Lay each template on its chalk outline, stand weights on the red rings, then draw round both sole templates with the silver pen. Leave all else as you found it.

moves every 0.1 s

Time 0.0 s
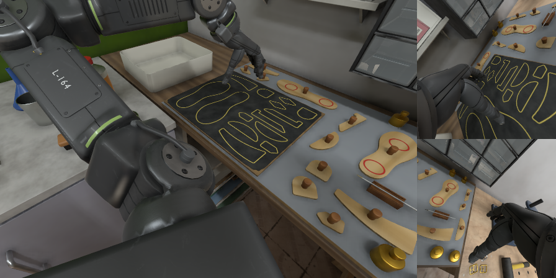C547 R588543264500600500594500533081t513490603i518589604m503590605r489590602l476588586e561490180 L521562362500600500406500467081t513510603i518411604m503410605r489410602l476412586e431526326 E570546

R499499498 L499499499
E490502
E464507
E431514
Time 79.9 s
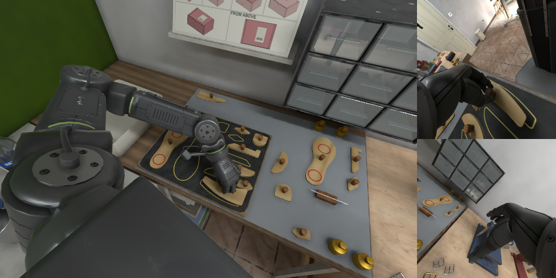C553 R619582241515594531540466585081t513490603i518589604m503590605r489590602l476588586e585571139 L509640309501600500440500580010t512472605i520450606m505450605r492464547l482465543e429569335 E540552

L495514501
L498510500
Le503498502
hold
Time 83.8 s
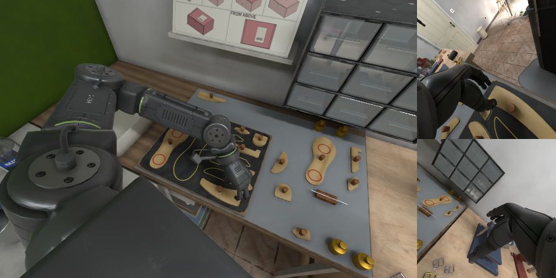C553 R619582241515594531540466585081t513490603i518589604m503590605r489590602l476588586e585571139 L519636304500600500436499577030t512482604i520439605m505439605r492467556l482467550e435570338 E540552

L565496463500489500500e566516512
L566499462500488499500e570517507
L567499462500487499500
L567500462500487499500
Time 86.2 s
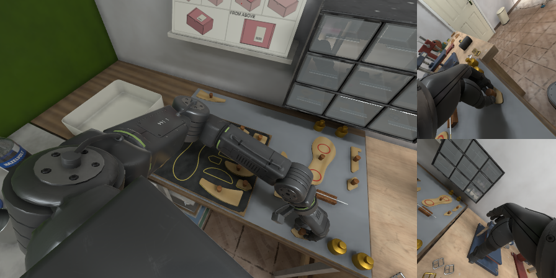C553 R619582241515594531540466585081t513490603i518589604m503590605r489590602l476588586e584571139 L565646278500600500419500558012t512476605i521451606m505452606r492467556l482467550e484588332 E540552

Lt501490497i499503498m500503497r500500498l501500498
Lt501489497r500500497
Li499505499m500504498l500500498
Lr500500498l500500498
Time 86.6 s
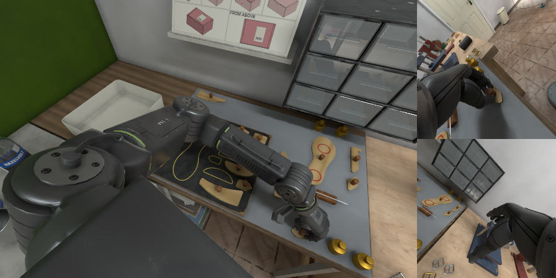C553 R619582241515594531540466585081t513490603i518589604m503590605r489590602l476588586e584571139 L565646278500600500419500558010t513474604i520450606m505452605r492467553l482467548e484588332 E540552

Lr500500498
Li499506498r500500498l501500498
L497493502
L494481505r500500498l500500498
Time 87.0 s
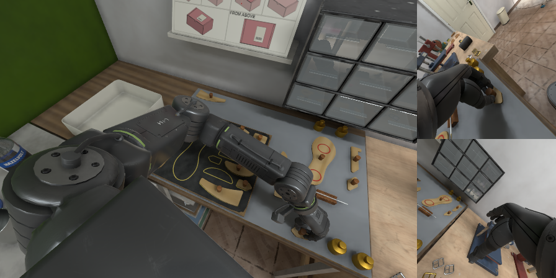C553 R619582241515594531540466585081t513490603i518589604m503590605r489590602l476588586e584571139 L564645279500600500419500558010t512474604i521451606m505452605r492467551l483467546e484588332 E540552

L485470515500501500500
L471466528500502500500e469472521
L457472542500503501500r500499498l500499498
L448483550500504500500
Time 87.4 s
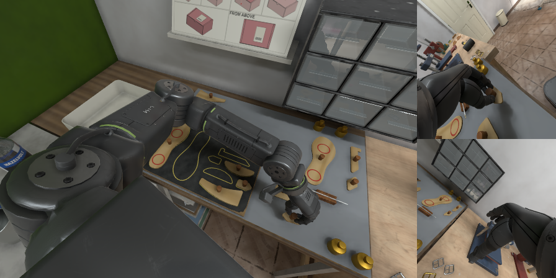C553 R619582241514594531540466585081t513490603i518589604m503590605r489590602l476588586e584571139 L555635289500600500420500560010t512474604i521451606m505452605r492466549l482466544e475580338 E540552

L444492555500505500500
L443497556500505500500
L443499556500505501500r499499499l500499499
L443500556500506501500
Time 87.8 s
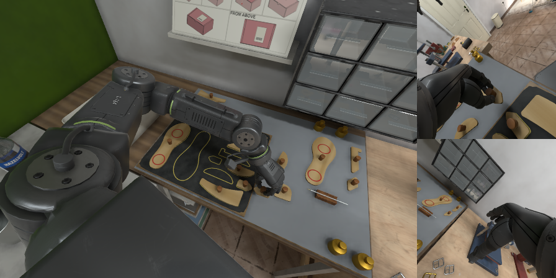C553 R619582241515594531540466585081t513490603i518589604m503590605r489590602l476588586e585571138 L537634307501600501423500564010t512474604i521451606m505452605r492465547l482465543e453574341 E540552

L443500556500506501500
L443500557500505500500
L443501557500505500500r500498500e454485488
L443504557500505500500e462486488
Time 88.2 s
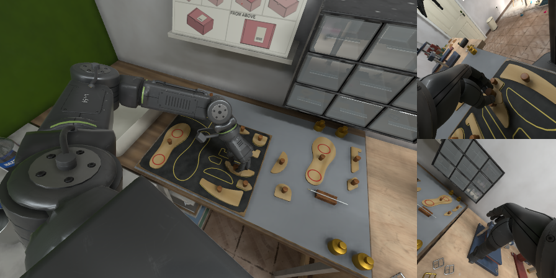C553 R619582241515594531540466585081t513490603i518589604m503590605r489590602l476588586e585571138 L518634326501600500428500569010t512474604i521451606m505452605r491464547l482465542e434569338 E540552

L448511551
L458521541500503500500
L472525527
L485523514
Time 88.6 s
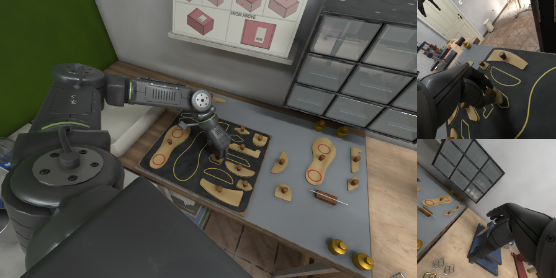C553 R619582241515594531540466585081t513490603i518589604m503590605r489590602l476588586e585571138 L506641339501600500430501571010t512474604i521451606m505452605r491463547l482465542e427568335 E540552

L494517505
L498511501
L499507500
L499503499
